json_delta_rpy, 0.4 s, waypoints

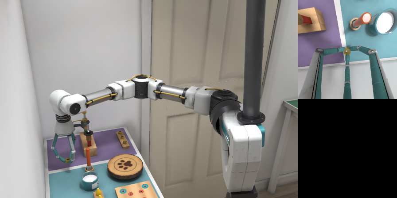R 713 -202 862, 0 0 -100, 29 96 0, 18, tips 0 -15 198, 12 7 199, -15 9 199. Base. Camera 347 857 1664, 1 -91 -42, -100 -2 2

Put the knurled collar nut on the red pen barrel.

{"arm": {"position": {"x": -21.8, "y": -41.1, "z": 62.3}, "rotation": {"roll": -0.3, "pitch": 0.3, "yaw": 41.9}, "grip": 0.02, "thumb": {"thumb_x": 0.0, "thumb_y": 13.6, "thumb_z": -4.8}, "index": {"index_x": -21.0, "index_y": -10.0, "index_z": -8.0}, "middle": {"middle_x": 21.0, "middle_y": -12.0, "middle_z": -8.4}}, "base": {"forward": -0.1, "left": -0.1, "turn_left": 0.0}}
